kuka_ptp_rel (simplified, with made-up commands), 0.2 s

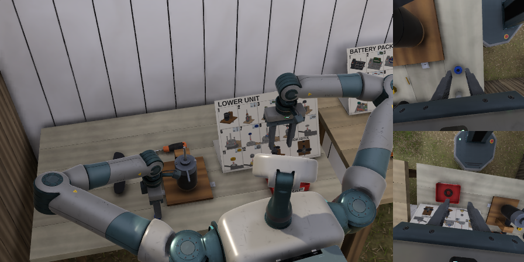R joints 112 45 -88 125 -67 95 -94, 457 -195 1106, 0 0 -100, 9 100 0, 54. L joints 103 53 -116 129 -94 73 -20, 468 265 889, 0 0 -100, -100 7 0, 40. Torso joints 684. Camera -557 356 2287, 69 -17 -70, -27 -96 -3

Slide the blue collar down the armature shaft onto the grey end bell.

R: PTP_REL {A1 0.00, A2 -0.03, A3 -0.01, A4 -0.05, A5 0.00, A6 0.01, A7 -0.02}
L: PTP_REL {A1 -0.05, A2 -0.07, A3 0.06, A4 -0.17, A5 0.06, A6 0.00, A7 -0.10}
